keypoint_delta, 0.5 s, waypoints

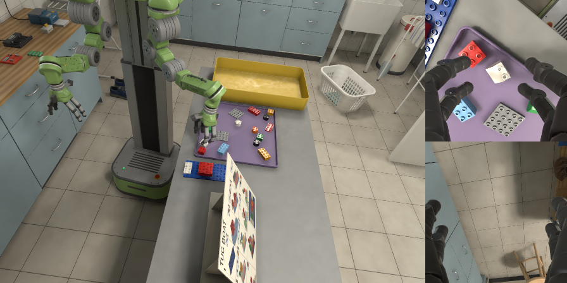R -609 937 1046, 0 100 0, 97 0 -24, 126, tips 18 -74 147, 18 74 147, -18 74 147, -18 -74 147. L 33 974 984, -15 99 -9, -45 1 89, 64, tips 18 42 147, 18 -38 147, -18 -38 147, -18 37 146. Base. Camera 1044, 6 71 70, 100 -8 0

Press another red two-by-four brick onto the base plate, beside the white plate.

R500500501499499500499499500 L526500683473497464543499505t500501500i500495500m500494500r500506500 B500500500
